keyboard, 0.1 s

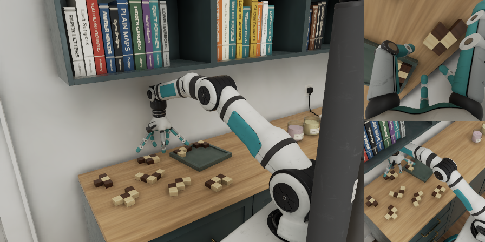R -114 501 1143, 1 100 0, -22 0 98, 76, tips 0 -46 147, 111 -36 131, 27 37 147, -27 38 146, -111 -36 130. Base. Camera 564, -1 32 95, 100 4 0

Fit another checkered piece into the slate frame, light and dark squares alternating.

> a14 f4 s6 e4
